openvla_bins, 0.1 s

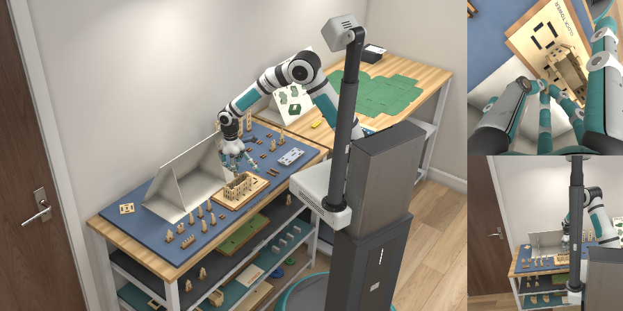R 6 54 2259, 11 86 51, -64 45 -62, 3, tips 0 -8 146, 100 -32 140, 6 9 146, -6 8 146, -89 -29 145. Base. Camera 1461, -1 -81 -58

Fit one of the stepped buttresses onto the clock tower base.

129 132 130 128 128 128 0 128 128 128 128 128 128 128 128 128 128 128 128 128 128 128 128 128 128
